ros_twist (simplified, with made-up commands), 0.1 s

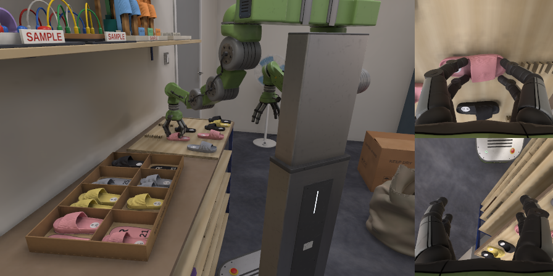R 356 -156 163, 0 0 -100, 0 100 0, 126, tips 18 -74 147, 18 74 147, -18 74 147, -18 -74 147. L 639 268 40, 0 0 -100, 61 79 0, 57, tips 19 36 147, 18 -36 147, -18 -37 147, -18 37 147. Base. Camera -761 706 575, 85 -39 -36, -41 -91 1

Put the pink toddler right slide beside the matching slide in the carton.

right_twist: {linear: {x: 0.000, y: 0.000, z: 0.000}, angular: {x: 0.00, y: 0.00, z: 0.00}}
right_gripper: {position: 0.126}
right_thumb: {thumb_x: 0.000, thumb_y: 0.000, thumb_z: 0.000}
right_index: {index_x: 0.000, index_y: 0.000, index_z: 0.000}
right_middle: {middle_x: 0.000, middle_y: 0.000, middle_z: 0.000}
right_ring: {ring_x: 0.000, ring_y: 0.000, ring_z: 0.000}
left_twist: {linear: {x: -0.001, y: -0.002, z: -0.013}, angular: {x: 0.00, y: 0.00, z: 0.00}}
left_gripper: {position: 0.044}
left_thumb: {thumb_x: 0.000, thumb_y: 0.000, thumb_z: 0.000}
left_index: {index_x: 0.000, index_y: 0.040, index_z: 0.000}
left_middle: {middle_x: 0.000, middle_y: 0.050, middle_z: 0.000}
left_ring: {ring_x: 0.000, ring_y: -0.050, ring_z: 0.000}
cmd_vel: {linear: {x: 0.000, y: 0.000}, angular: {z: 0.00}}
